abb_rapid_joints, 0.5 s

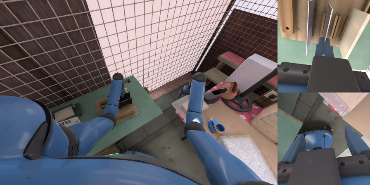R joints 2 33 79 0 -112 -2, 617 -234 226, 0 0 -100, 0 -100 0, 94. L joints 8 24 79 0 -103 121, 574 289 147, 0 0 -100, 77 64 0, 1. Torso joints 747. Base. Camera 102 18 903, 57 14 -81, 24 -97 0
T_ROB_R: MoveAbsJ [2.0,33.0,78.7,0.0,-111.8,-2.0], vmax, fine, tool0;
T_ROB_R: g_MoveTo 94.0;
T_ROB_L: MoveAbsJ [8.5,24.0,79.1,0.0,-103.0,121.3], vmax, fine, tool0;
T_ROB_L: g_MoveTo 0.9;
Set_torso [746.7];
Set_base [0.0,0.0,0.0];

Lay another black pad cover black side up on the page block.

T_ROB_R: MoveAbsJ [1.9,33.0,78.9,0.0,-111.8,-2.0], vmax, fine, tool0;
T_ROB_L: MoveAbsJ [10.4,23.4,95.6,-0.4,-113.1,113.7], vmax, fine, tool0;
T_ROB_L: g_MoveTo 0.0;
